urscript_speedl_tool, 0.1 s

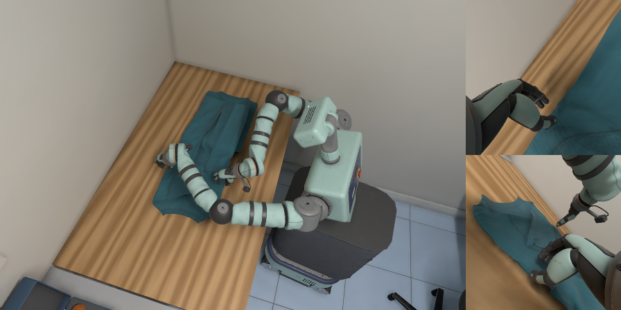R 18 1218 664, -10 99 2, -97 -11 24, 24, tips 13 21 104, 18 56 105, 4 59 105. L -230 1218 739, 7 100 -3, 89 -8 -45, 26, tips 13 -20 104, 18 -59 106, 3 -59 105. Base. Camera 2061, 4 83 55, 100 -5 0

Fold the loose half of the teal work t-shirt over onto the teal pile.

speedl(in_tool([-0.002, -0.003, 0.017, 0.00, 0.00, 0.00]), a=5) # right
rq_move(174) # right
set_thumb([-0.001, -0.035, 0.009]) # right
set_index([0.000, 0.029, 0.010]) # right
set_middle([0.000, 0.000, 0.000]) # right
speedl(in_tool([0.000, -0.004, 0.015, 0.00, 0.00, 0.00]), a=5) # left
rq_move(171) # left
set_thumb([0.000, 0.000, 0.000]) # left
set_index([0.000, 0.000, 0.000]) # left
set_middle([0.000, 0.000, 0.000]) # left
set_base([0.000, 0.000, 0.00])
